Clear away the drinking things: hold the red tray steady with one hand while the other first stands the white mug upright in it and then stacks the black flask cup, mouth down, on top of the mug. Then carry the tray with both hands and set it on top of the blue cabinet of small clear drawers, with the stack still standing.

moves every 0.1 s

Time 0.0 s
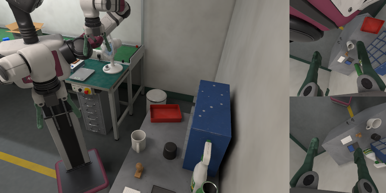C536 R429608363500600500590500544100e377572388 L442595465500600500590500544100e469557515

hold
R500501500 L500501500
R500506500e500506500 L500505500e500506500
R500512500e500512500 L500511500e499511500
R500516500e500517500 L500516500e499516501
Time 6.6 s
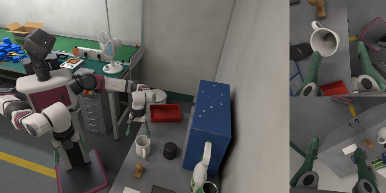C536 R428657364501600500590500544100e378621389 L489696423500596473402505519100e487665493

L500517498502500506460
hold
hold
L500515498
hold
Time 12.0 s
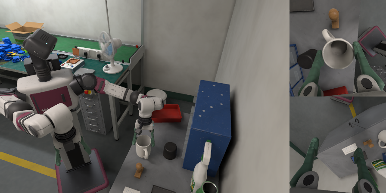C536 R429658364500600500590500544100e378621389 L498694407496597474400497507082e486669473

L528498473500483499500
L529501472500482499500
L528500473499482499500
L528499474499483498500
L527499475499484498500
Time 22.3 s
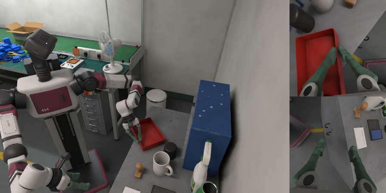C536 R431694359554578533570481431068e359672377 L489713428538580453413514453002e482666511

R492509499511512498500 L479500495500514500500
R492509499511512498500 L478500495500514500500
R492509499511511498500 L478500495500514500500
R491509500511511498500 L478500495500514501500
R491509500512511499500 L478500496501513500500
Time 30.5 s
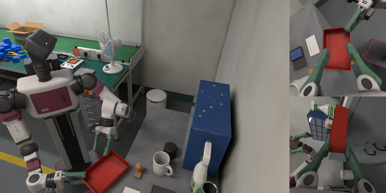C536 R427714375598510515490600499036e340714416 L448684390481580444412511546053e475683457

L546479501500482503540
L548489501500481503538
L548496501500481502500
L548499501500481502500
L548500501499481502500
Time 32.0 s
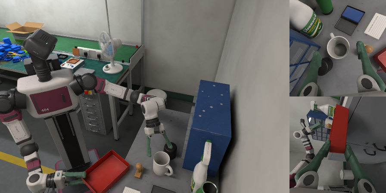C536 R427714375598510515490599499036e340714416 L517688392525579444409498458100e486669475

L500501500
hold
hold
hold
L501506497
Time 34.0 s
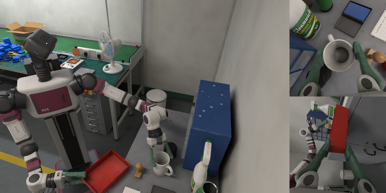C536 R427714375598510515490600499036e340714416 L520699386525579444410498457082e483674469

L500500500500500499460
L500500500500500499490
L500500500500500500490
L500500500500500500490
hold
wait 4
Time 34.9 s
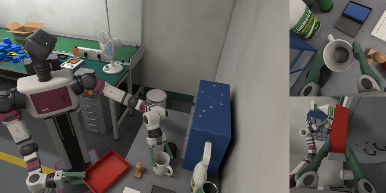C536 R427714375598510515490600499036e340714416 L520699386526579444410498457081e483675469

L500491500
L499481500
L497467500500501500500
L493458500500502500500
L481456499499507500500
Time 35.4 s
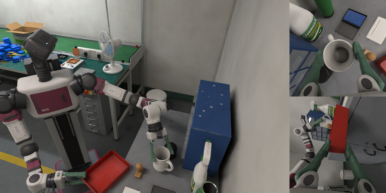C536 R427714375598510515490599499036e340714416 L519687386525579444409498458081e486668467

L468462497499512500500
L460473495500515500500
L455482494500517500500
L452490495500518500500
L452495496500518500500
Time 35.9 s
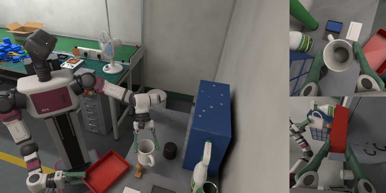C536 R427714375598510515490600499036e340714416 L497673383509579439401499484081e486665464

L452498495500518500500
L452500495500518501500
L452501495500518501500
L453502495500518500500
L452505496500518500500
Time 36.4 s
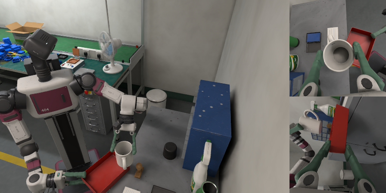C536 R427714375598510515490599499036e340714416 L472674381488579440402499517081e482671457

L453510496500518501500
L459518497500516501500
L465523498500513501500
L475520499500509500500
L485514499500506500500
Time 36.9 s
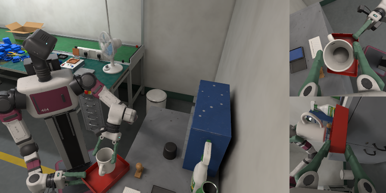C536 R427714375598510515490599499036e340714416 L451683379473579445410499543081e473682451

L493507500
hold
hold
hold
L498505501
L497512502
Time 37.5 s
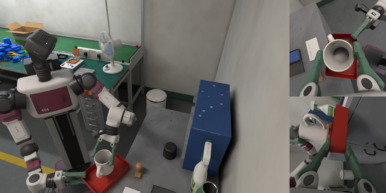C536 R427714375598510515490600499036e340714416 L449687379471579446411498545081e471685451

L496517503
L496519504
L497516503
L498512502
L499510502
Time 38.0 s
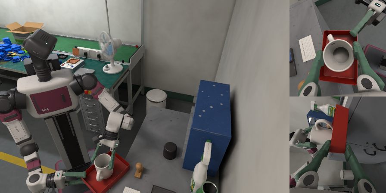C536 R427714375598510515490599499036e340714416 L448696380471579445411498545081e468692455

L499509501
hold
L499501500500500500518
hold
hold
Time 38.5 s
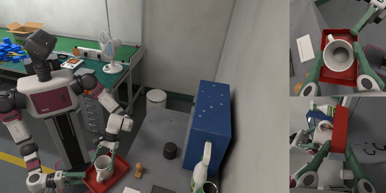C536 R427714375598511514489599499036e340714416 L447698380471579445411499545081e467693456

L500500501
hold
hold
hold
hold
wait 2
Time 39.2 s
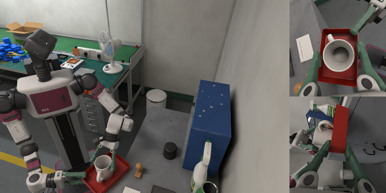C536 R427714375598511515489599499036e340714416 L448699380471579445411498545099e467693456

L501491503
L503482507500500500487
L510475512500498500500
L517472516500495500500
L528483517500489500500
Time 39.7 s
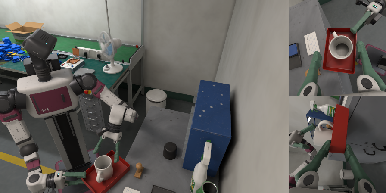C536 R427714375598511515489599499036e340714416 L454688386475579444408499539099e474686458

L537498516500485500500
L542505516500483500500
L543506515500482500500
L541506515499482500500
L540506516500482499500
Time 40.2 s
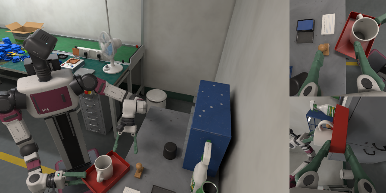C536 R427714375598511515489599499036e340714416 L477690394494579439400498507086e483678477

L541506516500482499500
L541506516500482499500
L542506516500483500500
L542506516500483500500
L541506516500482499500
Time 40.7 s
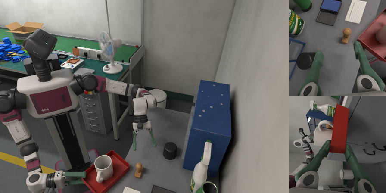C536 R427714375598511515489599499036e340714416 L500694403514579440403498474086e486670491

L540506516500482499500
L541506516500482499500
L541505516500482499500
L539505516500483500500
L537505515500484499500
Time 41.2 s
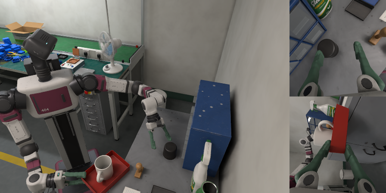C536 R427714375598511514489599499036e340714416 L523697411533579448417498444086e487666495

L529504512500487499500
L519502508500491499500
L509501504
L502500501500499500500
hold
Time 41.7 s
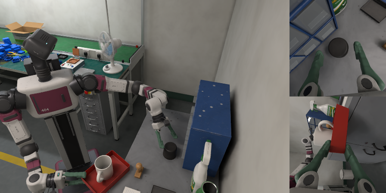C536 R427714375598511515489599499036e340714416 L530698414539579452424498435086e487666495

hold
hold
L499499501
hold
hold
L499499500
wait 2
L501506498
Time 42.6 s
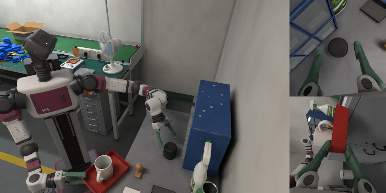C536 R427714375598511515489599499036e340714416 L530698414539579452424498435086e487666495

L504513495
L506517492
L507517491
L507515492
L506511494
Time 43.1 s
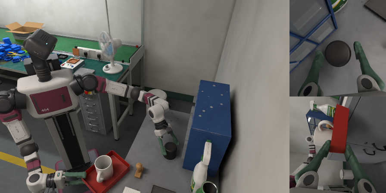C536 R427714375598511514489599499036e340714416 L534707410539579452424498435086e485672489

L503505497
L500501499
hold
L499499501500500500460
L499499501500500500460
L500500500500500500460
L500500500
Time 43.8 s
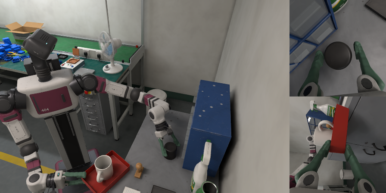C536 R427714375598511515489599499036e340714416 L534708409539579452424498435086e485673487

hold
L499499501500500499460
L499499501500499499460
L500499501500499500490
L499500500500500500490
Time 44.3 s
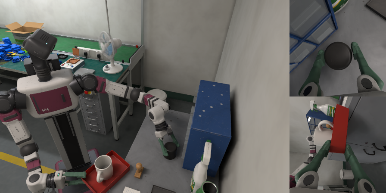C536 R427714375598511515489599499036e340714416 L534708409540579453425499434073e485673487

L499500500500501500490
hold
hold
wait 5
L501499501
hold
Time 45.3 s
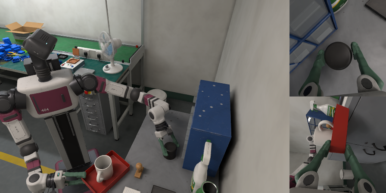C536 R427714375598511514489599499036e340714416 L534708409539579452424499435073e485673487

hold
hold
L499490500
L499479500
L499466500
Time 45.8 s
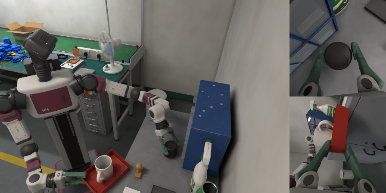C536 R427714375598511515489599499036e340714416 L535704409539579452424499435073e486671488

L499455500
L499448500
L495449499500501500500
L480463494500507500500
L464480488500514500500
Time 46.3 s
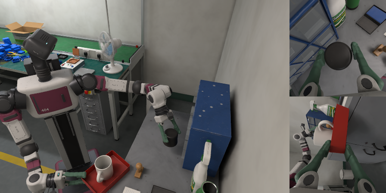C536 R427714375598511515489599499036e340714416 L531680408537579451421499439073e489659486

L456491484500517500500
L453498483500519501500
L452501483500520501500
L452501484500519501500
L451501483499519500500
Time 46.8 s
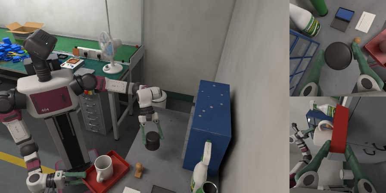C536 R427714375598511514489599499036e340714416 L506678399519579441405499469073e489662484

L451501483499519500500
L451500484500519501500
L452500484500519501500
L452501484500519501500
L452500485500519500500
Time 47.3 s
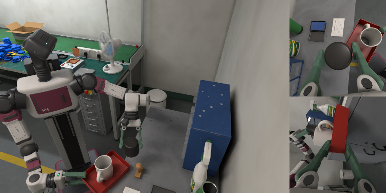C536 R427714375598511514489599499036e340714416 L479678390497579438400499504073e486671472

L452500485500519500500
L452500485500518501500
L454500485500518501500
L458499487500517500500
L467499490500513500500
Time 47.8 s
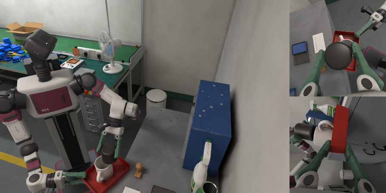C536 R427714375598511514489599499036e340714416 L454679382476579443407499538073e476679453

L477499494500509500500
L489499498
L497500500
hold
hold
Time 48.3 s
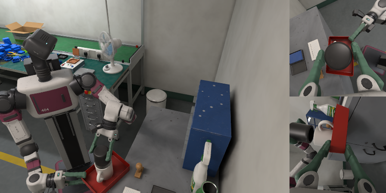C536 R427714375598511515489599499036e340714416 L448679380471579445411499545073e473680448

L499503500
L498507500
L498508500
L499508500
L500507500
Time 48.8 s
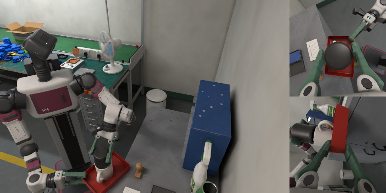C536 R427714375598511515489599499036e340714416 L447682380471579445411499545073e472683449

L500506501
L499504501
L499501500500500500514
hold
hold
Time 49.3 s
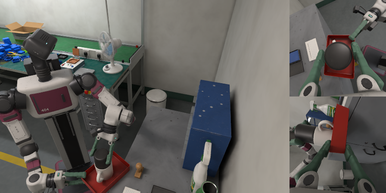C536 R427714375598511514489599499036e340714416 L447684380471579445411499545074e471684450

hold
hold
hold
hold
hold
L501491504
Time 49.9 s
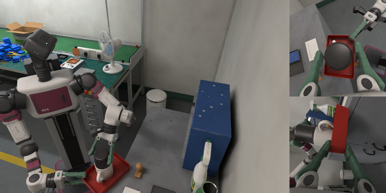C536 R427714375598511515489599499036e340714416 L447684380471579445411498545087e471684450

L503482507500500500460
L504473511500499500460
L506468513500496501460
L507473513499490503500
L507483511498486504460
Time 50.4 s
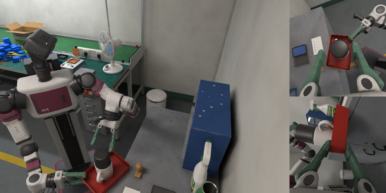C536 R427714375598511515489599499036e340714416 L451670386475577442406496535070e478674452

L507491510498484504460
L508495509498483504500
L508497509497483504500
L508498509496483504500
L508499509496483503500
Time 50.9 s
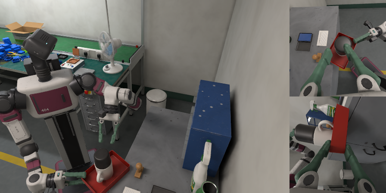C536 R427714375598511515489599499036e340714416 L456668391491572432401490503034e483671462

L507499509497483503500
L507500509497483503500
L508501510496483502500
L509505510495483502500
L508509510496483502500
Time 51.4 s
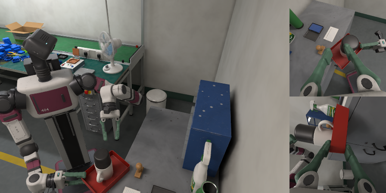C536 R427714375598511515489599499036e340714416 L460670396511567426405484472034e486668471

L508517510496484501500
L508526510496484501500
L507537509497486501500
L505545507497489500500
L504546506498491499500
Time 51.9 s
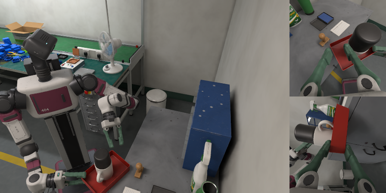C536 R427714375598511515489599499036e340714416 L464689400529562427416480449034e480683480

L503541505499493499500
L501532503499496500500
L500521502499498500500
L500510502500498500500
hold
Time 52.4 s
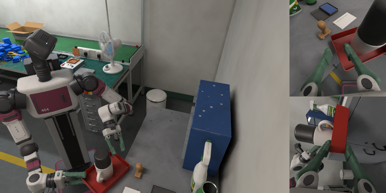C536 R427714375598511514489599499036e340714416 L465701401534561429420480444034e469698487

hold
hold
hold
L500505499500501500494
L501511498
L500514499500501500500
